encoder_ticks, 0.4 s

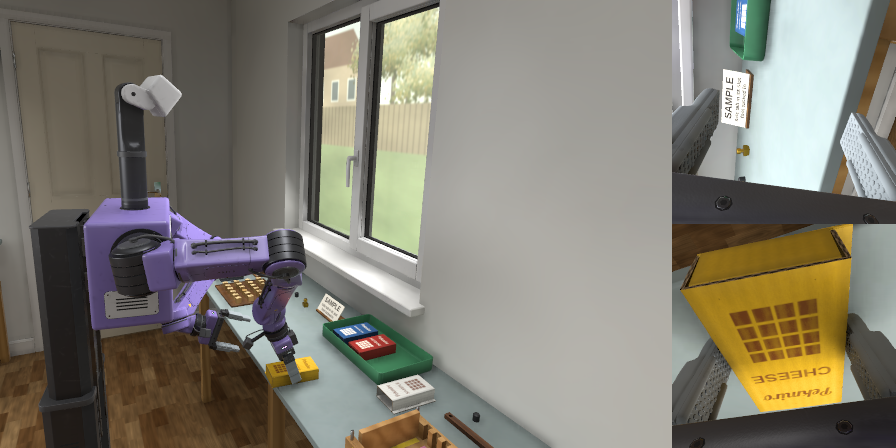R joints 99 13 45 106 -104 -58 122, 446 -48 785, 32 0 -95, -4 100 -1, 86. L joints 55 36 49 130 -90 141 -26, 326 124 835, 94 3 -34, -34 -2 -94, 94. Torso joints 779. Base. Camera 136 -1164 1486, 35 91 -22, 93 -35 4
3169,2192,2556,3257,865,1394,3437,86,2675,2452,2604,3523,1023,3656,1752,94,779,0,0,2048

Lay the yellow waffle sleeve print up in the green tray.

3135,2163,2520,3378,621,1175,3797,86,2642,2484,2598,3555,938,3696,1702,94,779,0,0,2048
